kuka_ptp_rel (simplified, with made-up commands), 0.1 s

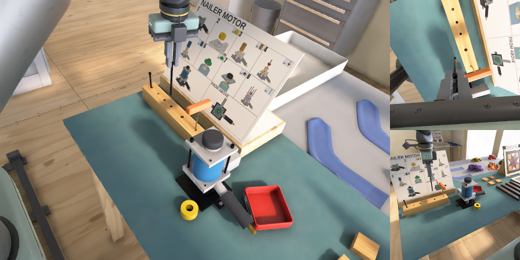R joints 11 37 43 86 -26 68 -38, 578 172 1081, 0 0 -100, 97 -26 0, 8. Torso joints 575. Camera 200 -342 1474, 49 51 -71, 78 -62 9

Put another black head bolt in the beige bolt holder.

PTP_REL {A1 -2.77, A2 2.54, A3 0.00, A4 -2.99, A5 -1.35, A6 0.78, A7 -1.07}
GRIP(0.3)
